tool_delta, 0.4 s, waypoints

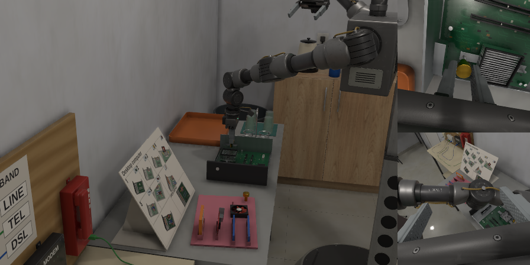R 427 226 1958, -59 50 -64, -73 1 68, 110. L 163 806 2042, 1 100 0, -21 0 -98, 23. Base. Camera 893, 0 35 94, 100 -1 0

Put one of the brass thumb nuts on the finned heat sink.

R500500500 L499500505500500500477 B500500500
